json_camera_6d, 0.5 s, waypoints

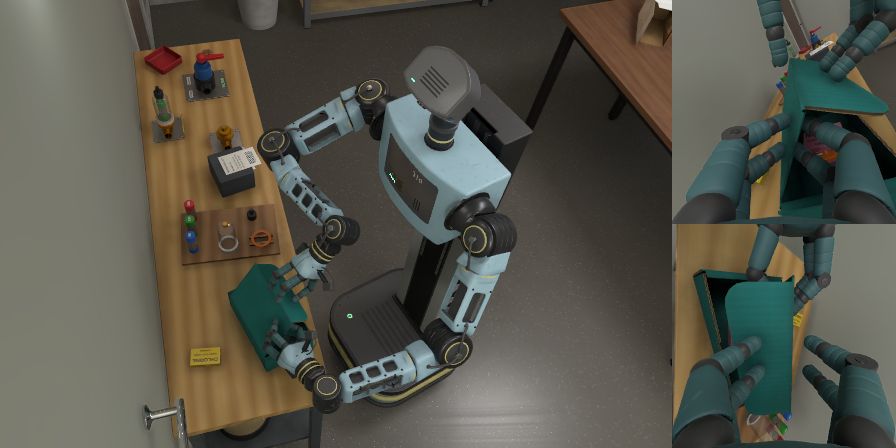R -127 167 1448, -63 69 35, -58 -12 -81, 43, tips 18 -31 131, 19 29 131, -19 29 131, -19 -30 131. L -153 254 1442, -60 -56 57, 70 -3 71, 2, tips 18 19 128, 19 1 128, -19 -3 127, -19 14 129. Base. Camera 1470, 5 -57 -82
{"right": {"position": [-0.127, 0.167, 1.448], "rotation": [0.513, 0.716, -0.474, -0.580, -0.118, -0.806], "gripper": 0.043, "thumb": [0.018, -0.031, 0.131], "index": [0.019, 0.029, 0.131], "middle": [-0.019, 0.029, 0.131], "ring": [-0.019, -0.030, 0.131]}, "left": {"position": [-0.153, 0.254, 1.442], "rotation": [0.380, -0.829, -0.411, 0.702, -0.031, 0.711], "gripper": 0.002, "thumb": [0.018, 0.019, 0.128], "index": [0.019, 0.001, 0.128], "middle": [-0.019, -0.003, 0.127], "ring": [-0.019, 0.014, 0.129]}, "base": [0.000, 0.000, 0.000]}

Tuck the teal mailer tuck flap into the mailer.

{"right": {"position": [-0.140, 0.178, 1.452], "rotation": [0.514, 0.719, -0.467, -0.721, 0.068, -0.689], "gripper": 0.044, "thumb": [0.019, -0.031, 0.132], "index": [0.019, 0.029, 0.131], "middle": [-0.019, 0.030, 0.131], "ring": [-0.019, -0.030, 0.132]}, "left": {"position": [-0.154, 0.254, 1.442], "rotation": [0.371, -0.828, -0.420, 0.707, -0.041, 0.706], "gripper": 0.000, "thumb": [0.018, 0.006, 0.125], "index": [0.019, 0.018, 0.116], "middle": [-0.019, 0.017, 0.114], "ring": [-0.019, -0.009, 0.116]}, "base": [0.000, 0.000, 0.000]}
